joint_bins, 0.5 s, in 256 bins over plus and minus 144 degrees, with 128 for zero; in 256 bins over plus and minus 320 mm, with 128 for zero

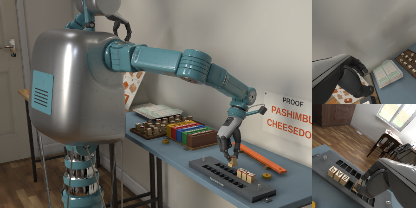R joints 104 85 -122 92 91 -96 -160, 281 -569 75, 4 -18 -98, -98 17 -7, 5, tips 15 31 124, 16 59 125, 7 45 62. L joints 108 58 -49 127 88 -112 63, 412 250 429, 0 0 -100, -100 0 0, 39, tips 15 -19 124, 24 -74 125, 6 -74 125. Torso joints 255. Base. Camera -729 -1403 589, 61 75 -24, 77 -64 -3

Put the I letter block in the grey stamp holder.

127 127 128 127 128 129 128 0 128 128 128 128 128 128 128 128 128 128 128 128 128 128 128 128 105 128 128 128 128 128 128 128 128 128 128 128 128 128
